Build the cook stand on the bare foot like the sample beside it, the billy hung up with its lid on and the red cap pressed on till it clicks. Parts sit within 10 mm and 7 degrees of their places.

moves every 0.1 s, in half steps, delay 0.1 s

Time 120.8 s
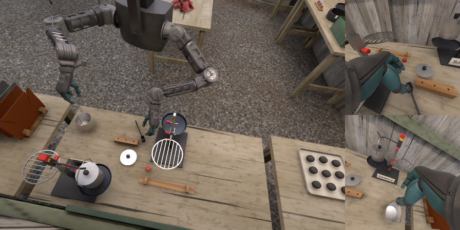C557 R387683387512599495462500407019t515523624i515570626m506543574r490540566e345654489 L475737371454587480459500591046t515484624i523423625m506423625r490460566e567699447

L496542498
L496522498
hold
hold
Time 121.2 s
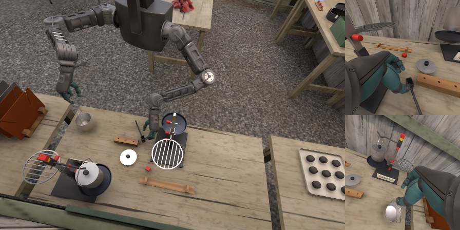C557 R387683387512599495462500407019t515523624i515570626m506543574r490540566e345654489 L474745370454587479458500591046t515484624i523423625m506423625r490460566e566701448

hold
L491514501
L483530499
L479536496
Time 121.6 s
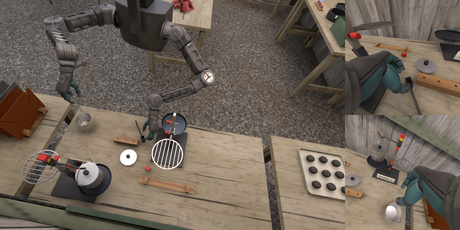C557 R387683387512599495462500407019t515523624i515570626m506543574r490540566e345654489 L473748370454587479458500591046t515484624i523423625m506423625r490460566e564703447

L483534494
L487530494
L488526496
L493516497
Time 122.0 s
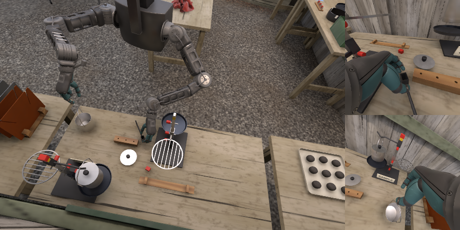C557 R387683387512599495462500407019t515523624i515570626m506543574r490540566e345654489 L469754368454587479458500591046t515484624i523423625m506423625r490460566e560707447

hold
hold
hold
hold
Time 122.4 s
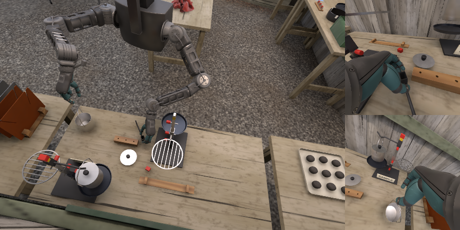C557 R387683387512599495462500407019t515523624i515570626m506543574r490540566e345654489 L469755368454587479458500591046t515484624i523423625m506423625r490460566e560707447

Lt500496500i500504500m500505500
hold
Lt500496500i500504500m500505500
Lt500497500i500504500m500505500
Lt500497500i500504500m500505500
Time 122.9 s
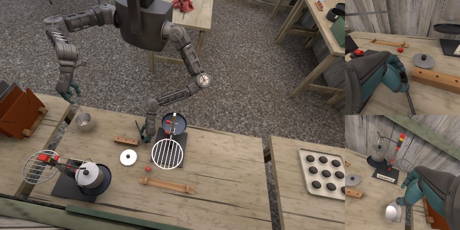C557 R387683387512599495462500407019t515523624i515570626m506543574r490540566e345654489 L469755368454587479458500591037t515480624i523427625m506428625r490460566e560707447

Lt499497500i500504500m500505500
Lt499496500i500503500m500499500
Lt500496500i500504500
Lt500496500
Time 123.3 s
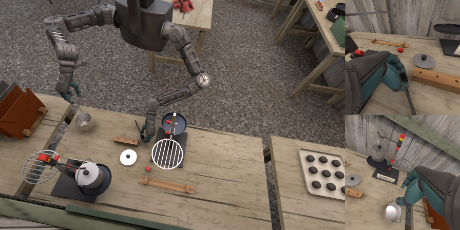C557 R387683387512599495462500407019t515523624i515570626m506543574r490540566e345654489 L469755368454587479458500591029t515476624i523432625m506431625r490460566e560707447

Lt500496500i500504500
Lt500501500i500499500
Lt501492498i500503499m500505499r500500499
Lt502482495i499508498m500509497r500500497
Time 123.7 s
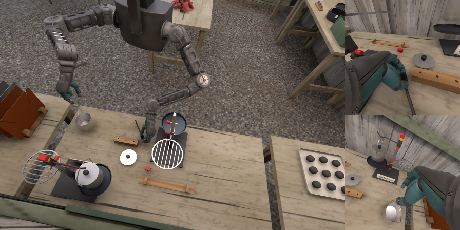C557 R387683387512599495462500407019t515523624i515570626m506543574r490540566e345654489 L469755368454587479458500591028t515474624i523433625m506430625r490460566e560707447

Lt502476492i499512497m499512496
Li498513496r500500497
Lt502478492i498514496m499511496r500500497
hold
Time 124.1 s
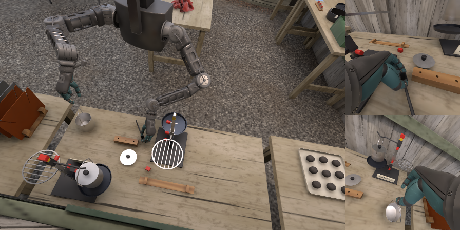C557 R387683387512599495462500407019t515523624i515570626m506543574r490540566e345654489 L469755368454587479458500591022t515471624i523434625m506433624r490459562e560707447

Lr500500497
Lt503477492
L500496500r500499497
L500474500e505488492
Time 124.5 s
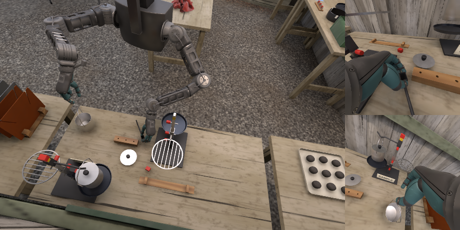C557 R387683387512599495462500407019t515523624i515570626m506543574r490540566e345654489 L469755368455587479458500591022t514471624i523434625m506434624r490459558e560707447

L500448500e509478488
L501430502498500501500r500499498e512474488
L508422505
L516416516500504500500
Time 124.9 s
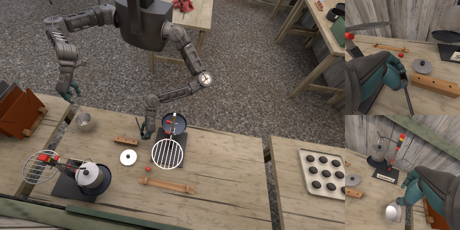C557 R387683387512599495462500407019t515523624i515570626m506543574r490540566e345655489 L470741369454586478458501591022t514471624i523434625m506434624r490458556e563702445

L525414527502508499500
L533412536502510499500
L538412540500512500500
L540414544501512502500
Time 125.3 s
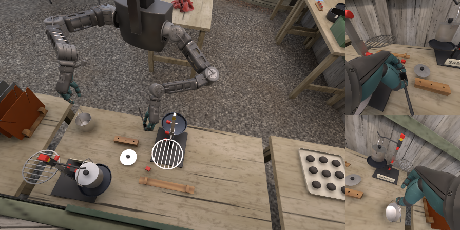C557 R387683387512599495462500407019t515523624i515570626m506543574r490540566e345655489 L476723377453587482465501594022t514471624i523435625m506434624r490458556e573692448

L541414545503512501500
L541412545502512499500
L540412544500514500500
L541412538501514502500
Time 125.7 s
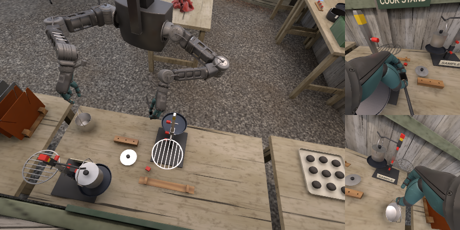C557 R387683387512599495462500407019t515523624i515570626m506543574r490540566e345655489 L485704387452587486474500596022t514471624i523435625m506434624r490458556e585676455

L544410534503514501500
L545408524502514499500
L545406513502516499500
L545404497503518501500
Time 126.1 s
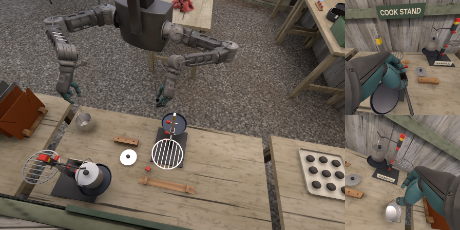C557 R387683387512599495462500407019t515523624i515570626m506543574r490540566e345655489 L495685393451587493484500599022t514471624i523435625m506434624r490458556e592657467

L545406482501518502500
L542412461501518502500
L541420443503520501500
L535432426502520499500e464574417
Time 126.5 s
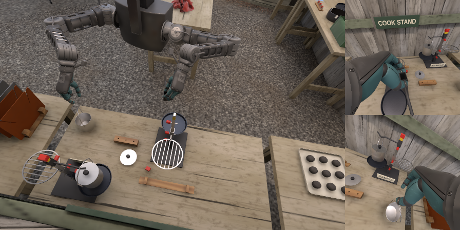C557 R387683387512599495462500407019t515523624i515570626m506543574r490540566e345655489 L504665386450587501499498600022t514471624i523435625m506434624r490458556e592658466

L530440417500518500500e445570405
L526446415502516499500
L526450415502516499500
L523464421501514497500
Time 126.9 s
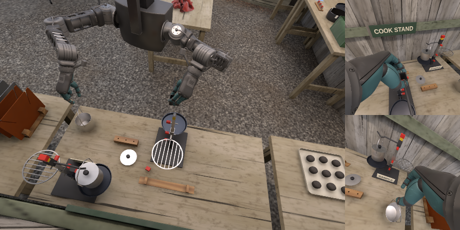C557 R387683387512599495462500407019t515523624i515570626m506543574r490540566e345655489 L510654370450587508511497599022t514471624i523435625m506434624r490458556e582668450

L520484432501512497500
L513510460499508498500t505477492m500510497r500499500
L504528484
L502524496
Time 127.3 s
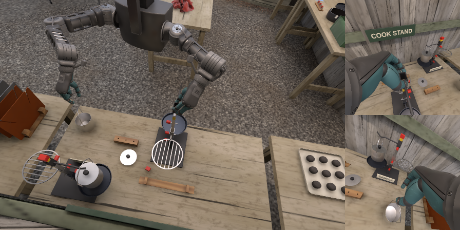C557 R387683387512599495462500407019t515523624i515570626m506543574r490540566e345655489 L513653359452587512519497598022t515471624i523435625m506434625r490457556e571670439

hold
L500498500
hold
hold
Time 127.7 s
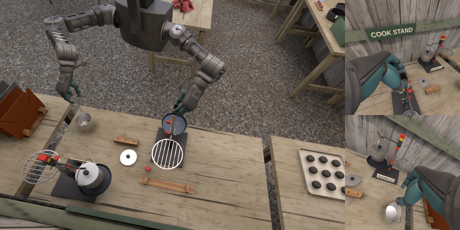C557 R387683387512599495462500407019t515523624i515570626m506543574r490540566e345655489 L513654359452587511518498598022t515471624i523435625m506434625r490457556e572670440

L500504500
L500508500
L498510501501500502500
L498512501499498503500
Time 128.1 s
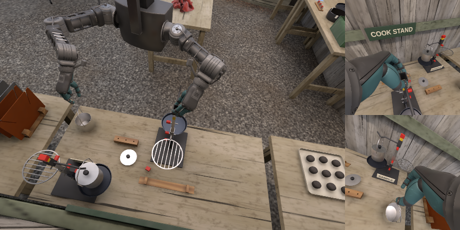C557 R387683387512599495462500407019t515523624i515570626m506543574r490540566e345655489 L513656359452587511519498598022t515471624i523435625m506434625r490457556e573671441

L500512500
L501512502500500500500
L500510500
L499510498
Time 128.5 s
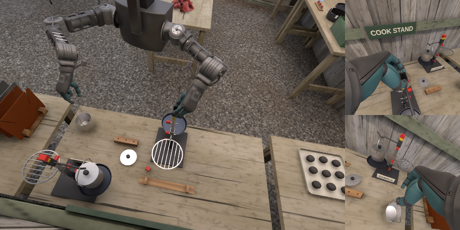C557 R387683387512599495462500407019t515523624i515570626m506543574r490540566e345655489 L513659359451586510518498598022t515471624i523435625m506434625r490457556e574672442

L500510500
L500510500
L502510499
L500510500
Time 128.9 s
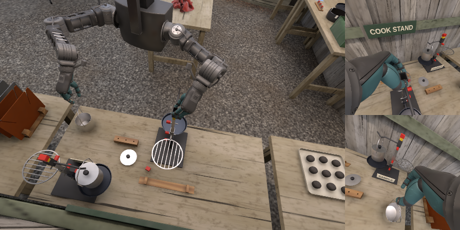C557 R387683387512599495462500407019t515523624i515570626m506543574r490540566e345655489 L513661359451586510518498598022t515471624i523435625m506434625r490457556e575673443

L500510500
L500506500
hold
hold
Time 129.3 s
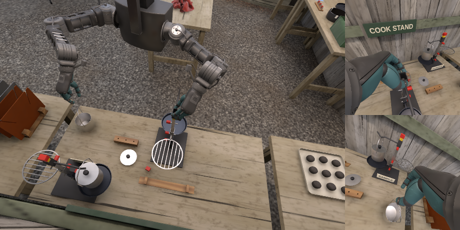C557 R387683387512599495462500407019t515523624i515570626m506543574r490540566e345655489 L513662359451586510518498598022t515471624i523435625m506434625r490457556e576673444

hold
L500508500t503476492i499512496m500510496
L500530500
L502546499
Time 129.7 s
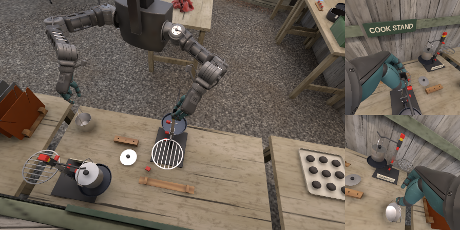C557 R387683387512599495462500407019t515523624i515570626m506543574r490540566e345655489 L513665359451586510518498598022t515471624i524435625m506434625r490457556e577674445

L503552501499500498500
L500546500
L500536500
L500524500
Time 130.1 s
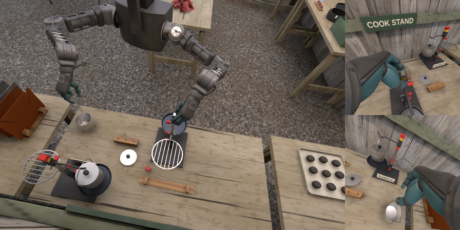C557 R387683387512599495462500407019t515523624i515570626m506543574r490540566e345655489 L513675359451587510518499598022t514471624i524435625m506434625r490457556e580675449

L500516500
L500510500
L502504499
hold
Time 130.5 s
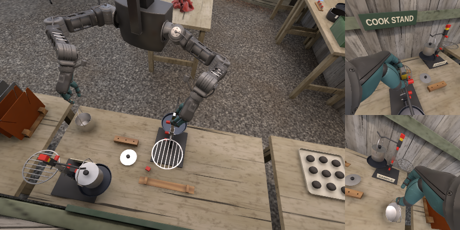C557 R387683387512599495462500407019t515523624i515570626m506543574r490540566e345655489 L513677359451587510518499598022t515471624i524435625m507434625r490457556e581675450

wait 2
Lt502485496i499507498m500506498
Lt500497500i500501500m500501500
Lt500502500i500498500m500498500
Lt500503500i500496500m500496500
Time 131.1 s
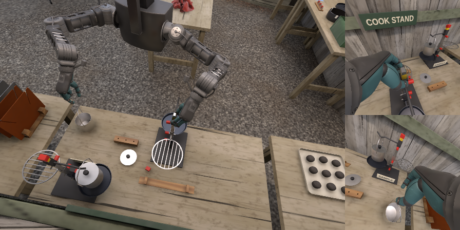C557 R387683387512599495462500407019t515523624i515570626m506543574r490540566e345655489 L513677358451587510518499598024t515473625i524434625m507433625r490457556e580675450

Lt500508499i500492500m500492500r500501502
Lt500511499i500490500m500491500r500501505
Lt500508500i500493500r500501505
Lt500503500r500501505
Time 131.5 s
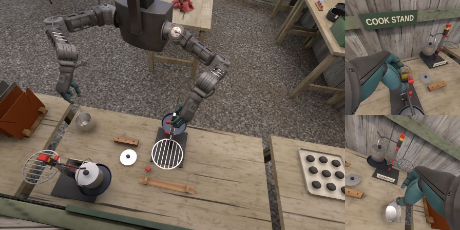C557 R387683387512599495462500407019t515523624i515570626m506543574r490540566e345655489 L513678358451587510518499598043t515482624i524425625m507424625r490458559e580675450

Lr500501505
Lr500501504
Lr500501503
hold
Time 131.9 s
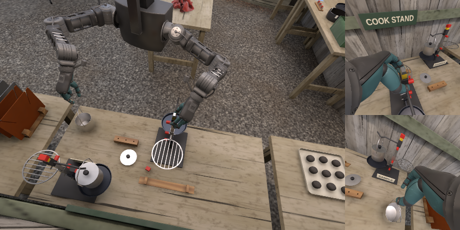C557 R387683387512599495462500407019t515523624i515570626m506543574r490540566e345655489 L513678358451587510518499598046t514483624i524423625m507423625r490460566e580675450

Lt501500501
R498506508
R492518526502498503500
R486532546505498504500
R482546564508498505500
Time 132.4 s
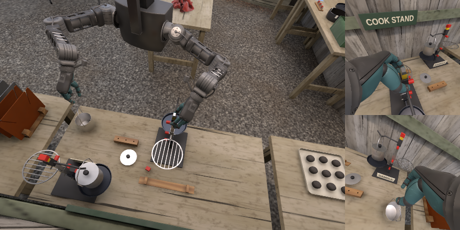C557 R386686391510599496463500407019t515523624i515570626m506543574r490540566e342656492 L513678358451587510518499598046t515484625i524423625m507423625r490460566e580675450

R479554573509498507500
R479556578509496507500
R477554579509496507500
R477556579509496507500
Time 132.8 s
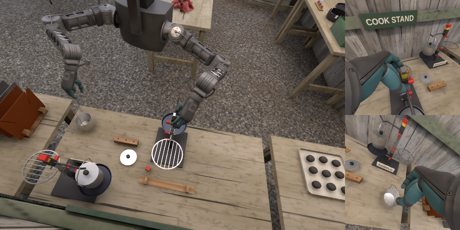C557 R382697407506600502465504407019t515523624i515570626m506543574r490540566e333660504 L513678358451587510518499598046t515483625i524423625m507423625r490460566e580675450

R477556579509496507500
R479556578509498507500
R479556578509498507500
R479554578509496507500
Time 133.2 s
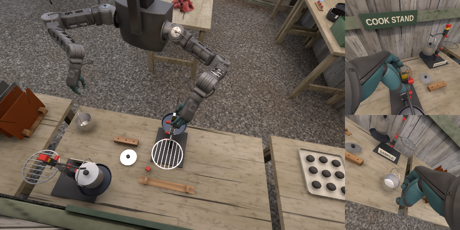C557 R377709424500600508466507406019t515523624i515570626m506543574r490540566e327664516 L513678358451587510518499598046t515483625i524423625m507423625r490460566e580675450

R480554575508496505500
R481546565506498506500
R483540554506498506500
R490530541505498504500 L500500500
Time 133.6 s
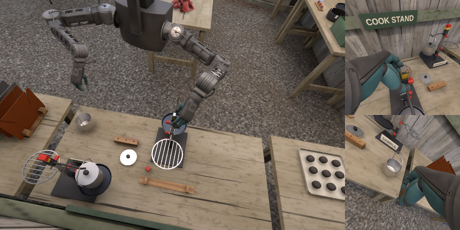C557 R372720440495599512468510406019t515523624i515570626m506543574r490540566e323667528 L513678359451587510518499598046t515483625i524423625m507423625r490460566e580675450

R493520527
R496508512
R499502503
hold
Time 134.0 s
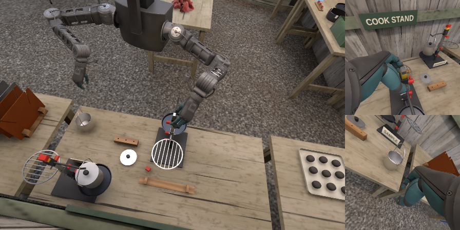C557 R371724445494599514468511406019t515523624i515570626m506543574r490540566e323667531 L513678359451587510518499598046t515483625i524423625m507423625r490460566e581675450

hold
L521492497
L544482492
L558470496498500501500
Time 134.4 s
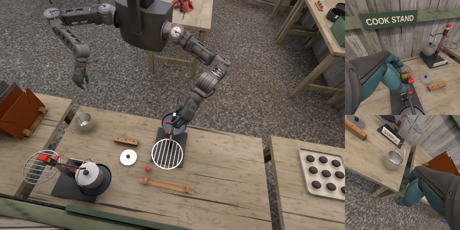C557 R371724445494599514468511406019t515523624i515570626m506543574r490540566e323667531 L516677358451587510518499598046t515483625i524423625m507423625r490460566e581674450

L557464510
L537458538496500500500
L511454566494500501500
L487460583
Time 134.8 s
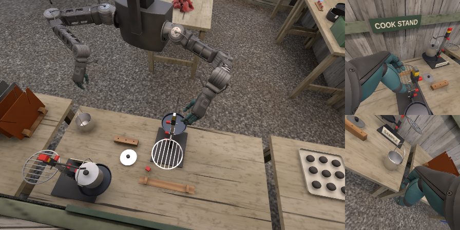C557 R371724445494599514468511406019t515523624i515570626m506543574r490540566e323667531 L526668363451587508518502598046t515483625i524423625m507423625r490460566e589665460

L470470586
L464484575503500501500
L466492564505500501500
L471496550
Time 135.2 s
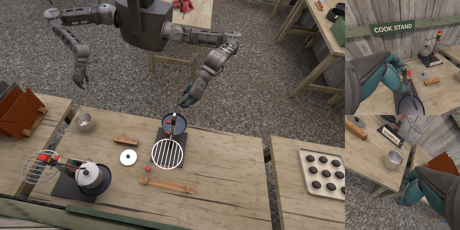C557 R371724445494599514468511406019t515523624i515570626m506543574r490540566e323667531 L520663380451587508518501598046t515483625i524423625m507423625r490460566e594646476

L481496535503502501500
L490498518
L496498505502500499500
L500500500
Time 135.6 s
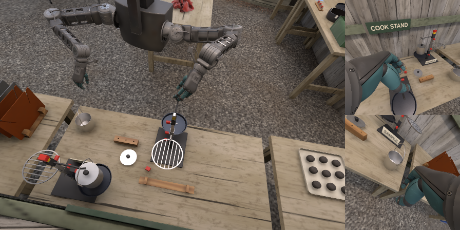C557 R371724445494599514468511406019t515523624i515570626m506543574r490540566e323667531 L516663387451587510518499598046t515483625i524423625m507423625r490460566e594644478

hold
hold
Lt500503500i499496501m499505499
Lt500512501i497486502m498517489
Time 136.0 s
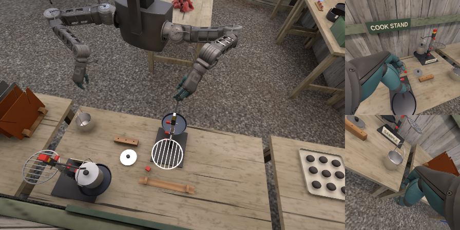C557 R371724445494599514468511406019t515523624i515570626m506543574r490540566e323667531 L516663387451587510518499598046t515484625i524422625m506424624r490460566e594644478

Lt500521500i495478500m499529471
Lt500524498i494479498m500525461
Li494486497m502514464
Lm501505483
